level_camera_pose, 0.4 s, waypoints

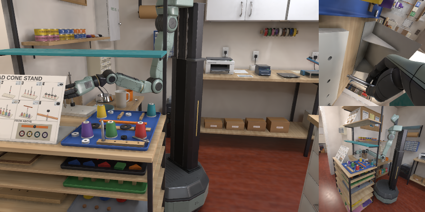R -515 342 1271, -96 26 12, -12 0 -99, 6, tips 19 44 148, 31 69 150, 8 69 150, -13 51 67. Base. Camera 1327, 0 31 95, 100 0 0
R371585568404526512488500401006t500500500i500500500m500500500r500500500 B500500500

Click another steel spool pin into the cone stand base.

R358588581407526525474500403000t502516494i498490497m500493497r500499501
